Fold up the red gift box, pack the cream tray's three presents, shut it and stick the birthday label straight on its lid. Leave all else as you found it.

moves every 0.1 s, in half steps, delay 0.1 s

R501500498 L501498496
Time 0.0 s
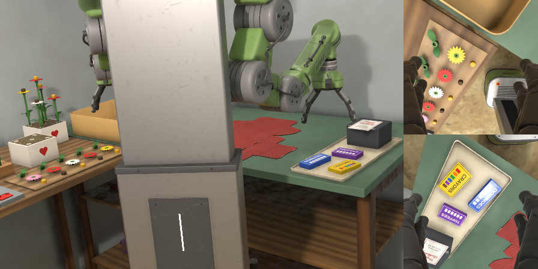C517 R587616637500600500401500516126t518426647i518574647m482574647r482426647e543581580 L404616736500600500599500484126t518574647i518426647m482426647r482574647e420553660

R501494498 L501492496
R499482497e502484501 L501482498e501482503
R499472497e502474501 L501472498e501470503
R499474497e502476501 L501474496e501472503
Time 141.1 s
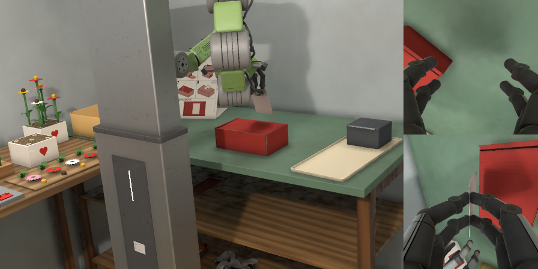C517 R541608713532586539445550433000t518495646i518504646m482503646r482493645e515584618 L513625762500599489500511599090t518553647i518447647m482447647r482553647e466575708

R494536491
R488522482
R482522473
R479524471
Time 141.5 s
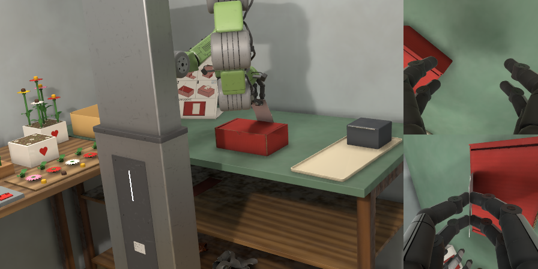C517 R539617712532586539445550433000t518495646i518504646m482503646r482493645e515586614 L513625762500599489500511599090t518553647i518447647m482447647r482553647e466575708

R477526473
R479530474 L513500485
R483534479 L538506458
R487534484 L553508439
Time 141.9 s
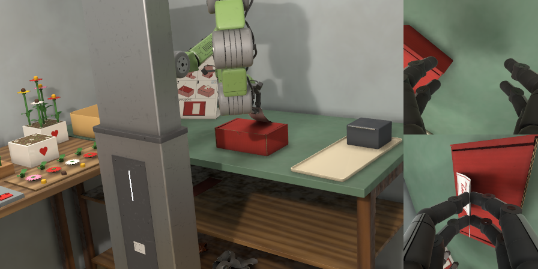C517 R535623706533586539445550433000t518495646i518504646m482503646r482493645e515588607 L514625760500599489500511599090t518553647i518447647m482447647r482553647e467575708

R490536483 L558508433
R490534486 L558510435
R491530489 L555512436
R494522491 L553512439
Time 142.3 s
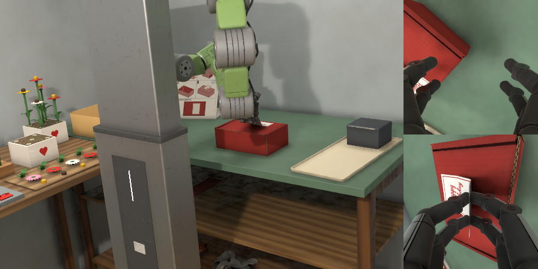C517 R532631703532586539445551434000t518495646i518504646m482503646r482493645e515589603 L527627747500599490500510599090t518553647i518447647m482447647r482553647e471578702

R496510495 L549516446
L545518448
L541520450
L532516464
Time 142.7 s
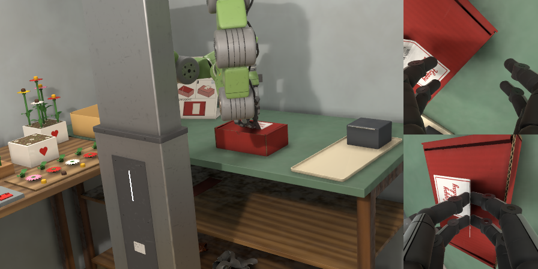C517 R531634702533586539445551434000t518495646i518504646m482503646r482494645e515589601 L538631734500599489500511599090t518553647i518447647m482447647r482553647e475579697

hold
L501500496
hold
hold
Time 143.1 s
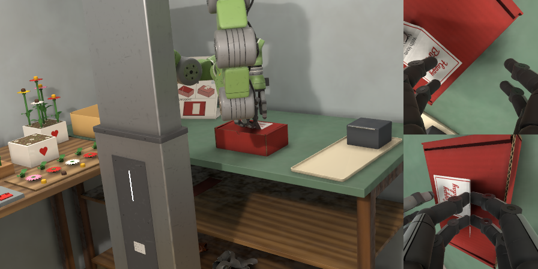C517 R531634702533586539445551433000t518495646i518504646m482503646r482494645e515589601 L542633730500599489500511599090t518553647i518447647m482447647r482553647e477580696

hold
hold
L499498502
hold
hold
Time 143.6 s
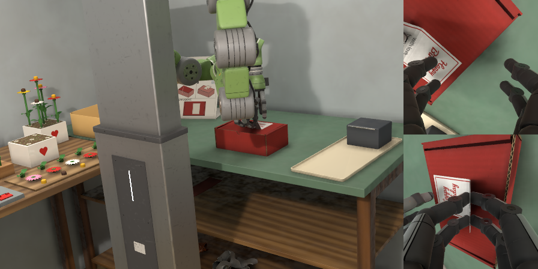C517 R531634702533586539445551433000t518495646i518504646m482503646r482494645e515589601 L542633730500599489500511599090t518553647i518447647m482447647r482553647e477580696

hold
L501514498
L501530498
L501528498
Rt500521487i500470481m500471482r500528483 L500516500
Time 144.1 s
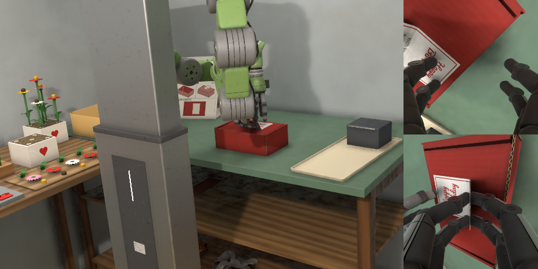C517 R531634702533586539445551433000t518495646i518504646m482503646r482494645e515589601 L542636730500599489500511599090t518553647i518447647m482447647r482553647e477580696

Rt500508496i500489495m500489495r500510495 L498508499
Rt500499500i500501500m500501500r500499500 L497508498m500502500
Rt500499500r500499500
Rt500498500i500502500m500501500r500499500
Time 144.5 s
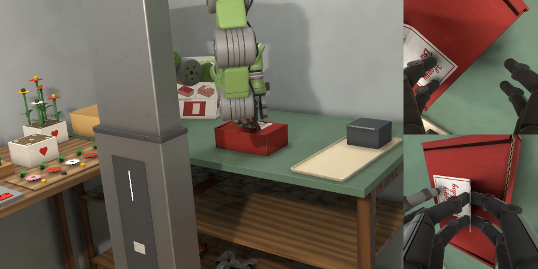C517 R531634702533586539445550433000t519493646i518505647m482504646r482492646e515589601 L542638730501599488500512599091t518553647i518446646m482445646r482553647e477581696

Rt500498500i500502500m500501500r500498500 Lm500503501
Rt500494500i500507500m500507500r500495500 Li500502501
Rt500494500i500510500m500510499r500493500
Ri500510499m500508499r500495500 Lm500504501
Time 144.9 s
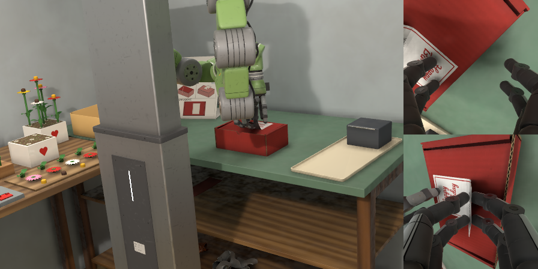C517 R531634702532586539445550433001t519490646i518508647m482507647r482490646e515589601 L542638730501599488500512599091t518553647i518446646m482445646r482553647e477581696

Ri500508499m500504500r500498500
Li500503500
Lm500505501
R496496495i500501500
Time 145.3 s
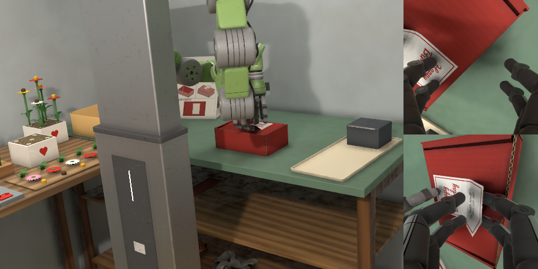C517 R532635702532586539445550433016t519486646i518517646m482515646r482485646e515590601 L543638730501599488500512599091t518553647i518446647m482445646r482553647e477581696

R488496485
R479496474i500499500 Lm500506502
R475494469500502500500i500499500
R475492469i500499500r500500501 L496502499i500504501m500509501
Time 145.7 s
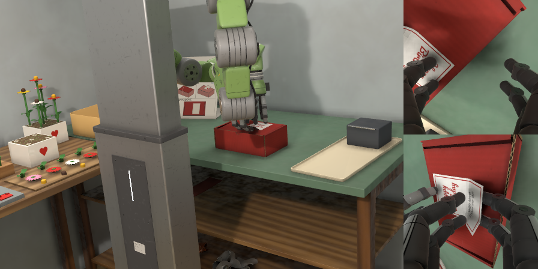C517 R530634700532586539445551434016t519486646i518517647m482515646r482485646e516589599 L543638730501599488500512599092t518553647i518445646m482443646r482553647e477581696

R480482477i500499499 L492484504504500501500i500505501m500511501
R487472487496502502500 L485466512
R504474508490500508500i500498499 L466454533i500501500m500500499
R521482526481500514500i500498500 L445456552i500498500m500496499
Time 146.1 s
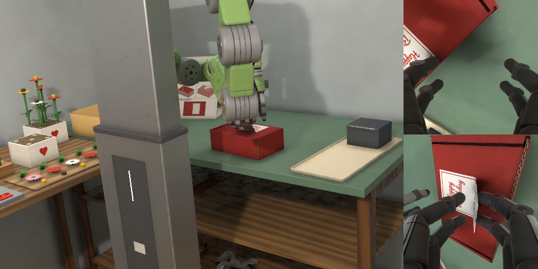C517 R526631695532587538444550434015t519486646i518516647m482515646r482485647e517588596 L541634731501599489500511599088t518553647i518449647m482452647r482553647e476580696

R527490538479500517500i500498500 L436462563
R530494542479500517500 L435466567m500496500
R534498542479500517500i500498500 L436470570m500498500
R534504542479500517500 L436472570
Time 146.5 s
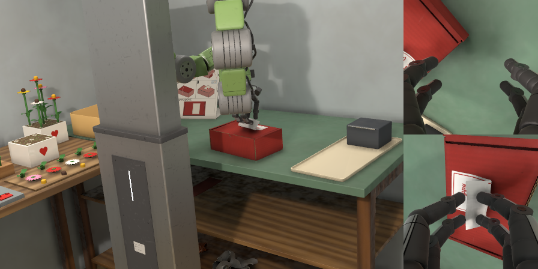C517 R531629702521595525439532428015t519486646i518516647m482515646r482484647e515587611 L528626745501599489500511599090t518553647i518448647m482448647r482553647e471578701

R534512540480500515500 L434474569
R531518536480500515500 L439474562
R524524528480500518500i500501500 L463482537
R518528520482500517500i500501500 L488494511
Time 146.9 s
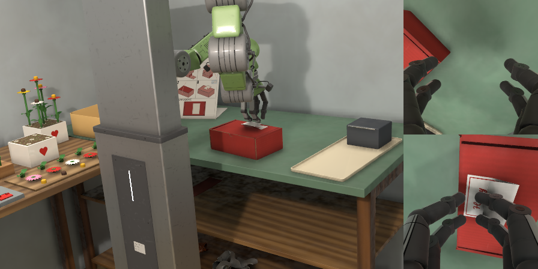C517 R539632711508599509436512424012t519486646i518514647m482515646r482485647e519583631 L515620760501599489500511599090t518553647i518448647m482447647r482553647e467574708

R510526509490500508500
R504520501
R501514496
R501510496m500500501
